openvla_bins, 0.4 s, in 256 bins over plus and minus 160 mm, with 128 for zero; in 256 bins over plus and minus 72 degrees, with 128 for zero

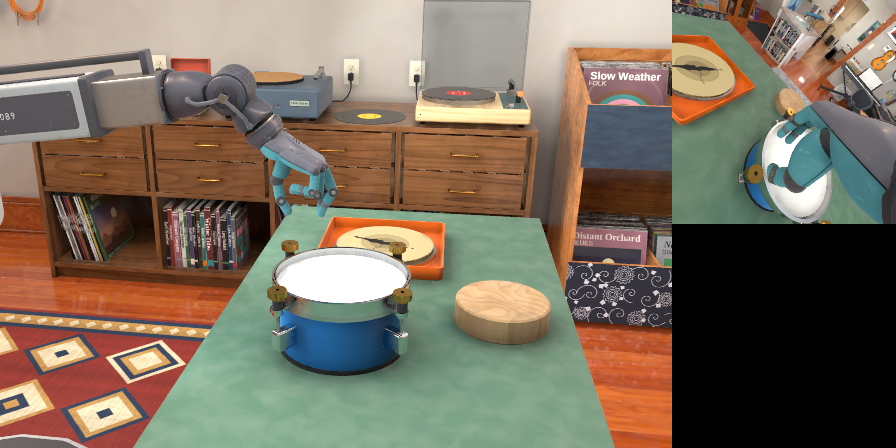R -53 -28 1197, 0 94 34, 100 -1 4, 41, tips 15 20 121, 24 75 123, 6 75 123, -8 31 78, -19 32 71. Base. Camera 592, 0 -94 -35

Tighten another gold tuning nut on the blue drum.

119 136 145 129 118 125 112 128 128 128 128 128 128 128 128 128 128 128 128 128 128 128 128 128 128
